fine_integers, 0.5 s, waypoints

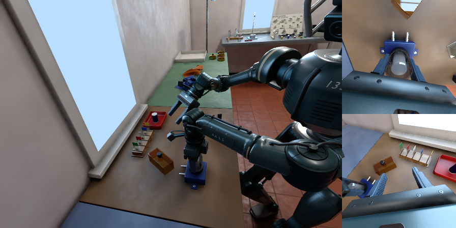R 517 -267 162, 76 12 -63, 15 -99 0, 70. L 502 -59 70, 0 1 -100, -64 -77 0, 52. Base. Camera 669 368 603, -18 -82 -54, -96 28 -10
51663,-26659,16202,-27747,-2062,-13135,6970,50217,-5934,6986,-29497,10688,50,5228,0,0,0

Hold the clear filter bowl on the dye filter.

51651,-26665,16204,-27745,-2062,-13134,6970,50295,-5972,7017,-29086,11738,-51,6328,2,2,-1
